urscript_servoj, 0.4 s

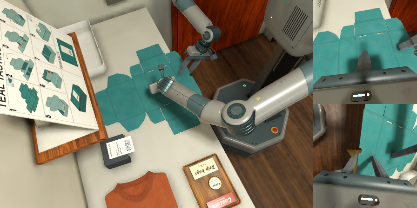R joints 68 41 -114 136 -157 85 17, 458 -174 811, 47 0 -88, 88 1 47, 56. L joints 74 9 -105 74 -78 35 -36, 627 -164 820, 1 -62 -78, -100 -1 0, 0. Torso joints 757. Base. Camera 805 488 1887, -11 -45 -89, -93 36 -7
servoj([1.1911, 0.7078, -1.9913, 2.3732, -2.7485, 1.4892, 0.3003]) # right
rq_move(143) # right
servoj([1.2974, 0.1608, -1.8332, 1.2895, -1.3647, 0.6046, -0.6250]) # left
rq_move(255) # left
set_torso([0.757])
set_base([0.000, 0.000, 0.0000])

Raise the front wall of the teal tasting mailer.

servoj([1.2638, 0.7154, -1.9676, 2.4201, -2.6664, 1.5114, 0.2951]) # right
rq_move(169) # right
servoj([1.2846, 0.1526, -1.8359, 1.2683, -1.3621, 0.6102, -0.6377]) # left
set_torso([0.756])
set_base([0.000, 0.000, -0.0001])
